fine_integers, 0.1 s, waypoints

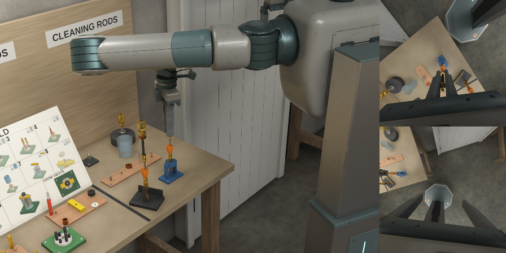R 362 -28 457, 0 0 -100, 0 -100 0, 128. L 398 374 192, -1 0 -100, -100 4 1, 12. Base. Camera -1003 885 1032, 81 -34 -48, -40 -92 -2
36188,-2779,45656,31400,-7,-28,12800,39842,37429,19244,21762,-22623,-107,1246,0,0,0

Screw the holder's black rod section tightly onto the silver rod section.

36186,-2779,45647,31410,0,-10,12800,39862,37412,19298,10075,-29715,41,858,33,-18,-4
